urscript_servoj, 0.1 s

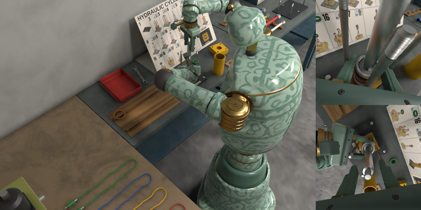R joints 94 57 -68 122 -133 136 143, 405 -253 242, 0 0 -100, 78 -63 0, 44. L joints 101 -12 -123 94 11 -36 -64, 404 -251 100, 31 -81 -50, -93 -36 0, 47. Torso joints 309. Base. Camera -11 1058 1271, 29 -62 -73, -92 -39 -4
servoj([1.6366, 0.9985, -1.1870, 2.1234, -2.3279, 2.3777, 2.4896]) # right
rq_move(154) # right
servoj([1.7575, -0.2008, -2.1538, 1.6468, 0.1993, -0.6234, -1.1098]) # left
rq_move(146) # left
set_torso([0.309])
set_base([0.000, 0.000, 0.0000])

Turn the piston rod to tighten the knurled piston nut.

servoj([1.6349, 0.9982, -1.1867, 2.1239, -2.3280, 2.3769, 2.4909]) # right
rq_move(247) # right
servoj([1.7580, -0.2039, -2.1574, 1.6439, 0.2025, -0.6226, -1.1110]) # left
rq_move(169) # left
set_base([0.000, 0.000, -0.0004])
